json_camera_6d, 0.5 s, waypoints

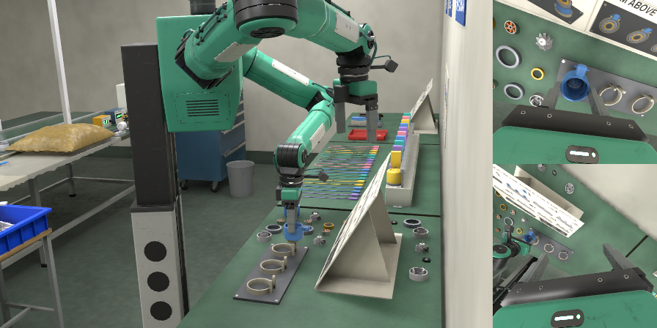R 252 -73 1247, 9 96 28, 40 22 -89, 110. L 135 176 1575, 4 97 26, -20 26 -94, 55. Base. Camera 684, -5 -96 -26
{"right": {"position": [0.252, -0.073, 1.247], "rotation": [0.913, -0.188, 0.363, 0.400, 0.223, -0.889], "gripper": 0.110}, "left": {"position": [0.135, 0.176, 1.575], "rotation": [0.979, 0.011, -0.203, -0.199, 0.259, -0.945], "gripper": 0.055}, "base": [0.000, 0.000, 0.000]}

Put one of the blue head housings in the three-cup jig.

{"right": {"position": [0.252, -0.073, 1.248], "rotation": [0.912, -0.190, 0.364, 0.402, 0.232, -0.886], "gripper": 0.110}, "left": {"position": [0.109, 0.178, 1.580], "rotation": [0.981, 0.007, -0.195, -0.190, 0.257, -0.948], "gripper": 0.045}, "base": [0.000, 0.000, 0.000]}
